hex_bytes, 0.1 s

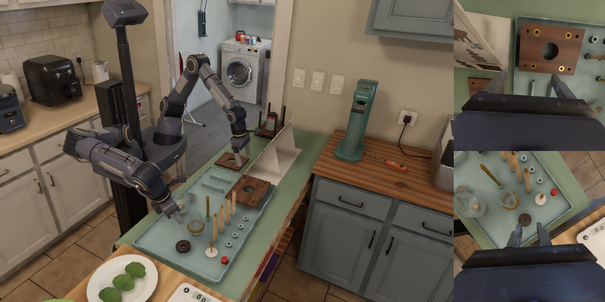R -157 759 813, 33 92 20, 51 0 -86, 31. L 94 797 1261, 18 98 -9, -45 0 -89, 94. Base. Camera 1817, 1 51 86, 100 -2 0

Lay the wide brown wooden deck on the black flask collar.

800800800800800800B8A82085A843800800800250800800800
